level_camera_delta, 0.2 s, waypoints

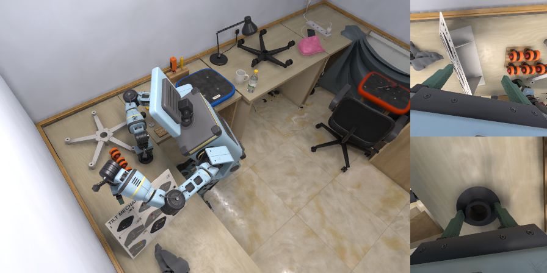R -288 1553 974, 1 100 0, -87 1 -49, 68. L -332 1252 575, 0 100 0, -38 0 92, 110. Base. Camera 2333, 6 80 60, 100 -7 0

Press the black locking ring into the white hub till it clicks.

R500502500500500500500 L500500500
